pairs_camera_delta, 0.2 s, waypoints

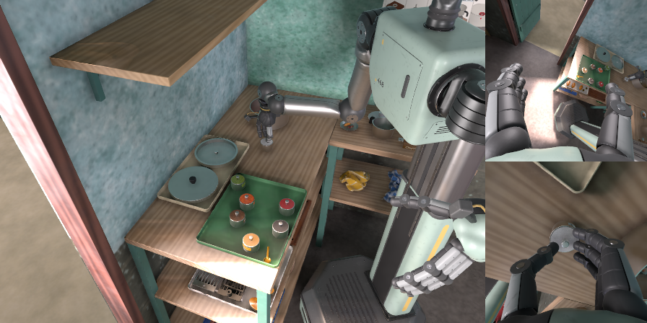R 106 -112 1601, 3 72 69, -25 -66 71, 22, tips 0 -21 145, 23 19 146, 0 19 147, -23 19 146. L 268 132 600, -69 32 65, 13 -83 55, 126, tips 0 76 145, 23 -74 147, 0 -74 147, -23 -74 147. Base. Camera 1026, -4 -76 -65

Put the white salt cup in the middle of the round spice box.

R: position x=+0 y=+4 z=+4 rotation rx=+0.1 ry=+0.0 rz=+0.0 grip=-1 thumb thumb_x=+0 thumb_y=+0 thumb_z=+0 index index_x=+0 index_y=+0 index_z=+0 middle middle_x=+0 middle_y=+0 middle_z=+0 ring ring_x=+0 ring_y=+0 ring_z=+0 | L: position x=+0 y=+0 z=+0 | base forward=+0 left=+0 turn_left=+0.0
